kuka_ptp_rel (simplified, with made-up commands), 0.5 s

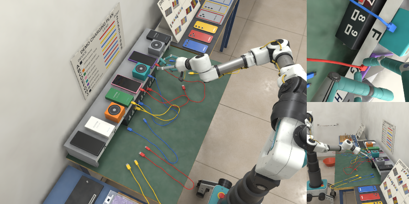R joints 28 67 -56 108 7 -42 74, 672 -409 117, 80 -7 -59, 59 -4 81, 46, tips 0 53 154, 15 9 199, -15 8 199. Torso joints 434. Base. Camera 223 572 1385, 25 -49 -83, -90 -44 -1

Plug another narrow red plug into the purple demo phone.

PTP_REL {A1 -0.46, A2 -0.21, A3 0.26, A4 -0.12, A5 -0.90, A6 0.02, A7 0.79}
GRIP(39.7)
SET_index({index_x -6.3, index_y -4.1, index_z -1.1})
SET_middle({middle_x 6.3, middle_y -3.2, middle_z -1.1})
